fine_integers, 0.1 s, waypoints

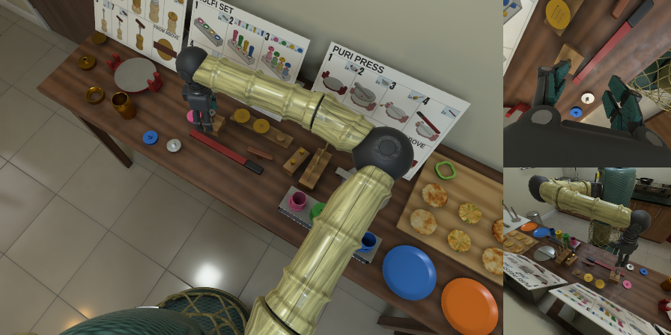R 740 -112 161, -2 0 -100, -99 13 2, 70. Base. Camera 207 -256 1043, 38 1 -93, -1 -100 -1
74042,-11230,16107,20695,-23476,-229,6966,0,0,0

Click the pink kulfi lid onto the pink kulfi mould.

79087,-7288,15107,20538,-23741,-116,6966,-5,5,-3
